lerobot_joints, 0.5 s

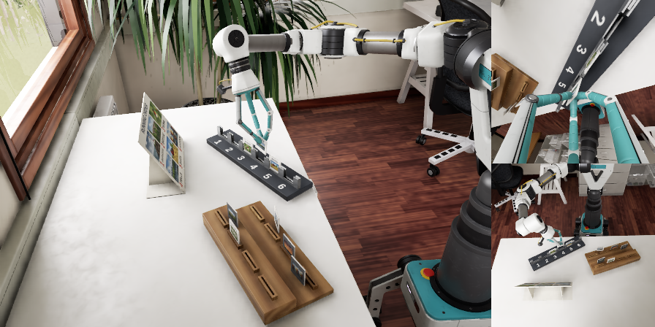R joints 87 46 -67 69 -79 103 -10, 609 -211 106, -24 35 -91, -82 -58 -1, 0, tips 0 -7 199, 4 4 199, -4 4 199. Torso joints 213. Camera 647 819 744, 1 -82 -57, -100 2 -5
{"j1.pos": 86.6, "j2.pos": 45.8, "j3.pos": -67.4, "j4.pos": 69.2, "j5.pos": -79.0, "j6.pos": 103.3, "j7.pos": -10.2, "grip.pos": 0, "thumb_x.pos": 0.0, "thumb_y.pos": -7.2, "thumb_z.pos": 199.2, "index_x.pos": 4.4, "index_y.pos": 3.6, "index_z.pos": 199.5, "middle_x.pos": -4.4, "middle_y.pos": 3.8, "middle_z.pos": 199.0, "t1.pos": 213.3}

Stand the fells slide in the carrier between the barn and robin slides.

{"j1.pos": 86.1, "j2.pos": 45.7, "j3.pos": -67.7, "j4.pos": 69.4, "j5.pos": -79.4, "j6.pos": 102.8, "j7.pos": -10.0, "grip.pos": 4, "thumb_x.pos": -1.0, "thumb_y.pos": 6.7, "thumb_z.pos": 194.3, "index_x.pos": -11.4, "index_y.pos": -7.4, "index_z.pos": 191.6, "middle_x.pos": 7.7, "middle_y.pos": -5.2, "middle_z.pos": 193.0, "t1.pos": 213.3}
